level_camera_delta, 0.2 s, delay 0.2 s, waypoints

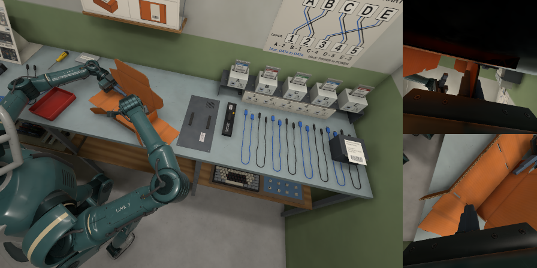R -213 680 473, -10 91 39, -43 -39 81, 0. L -334 744 668, 80 31 -52, 55 0 84, 3. Base. Camera 779, 7 86 51, 100 -8 0

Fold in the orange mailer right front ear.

R470510420474496512501 L500512500501500502498 B500500500
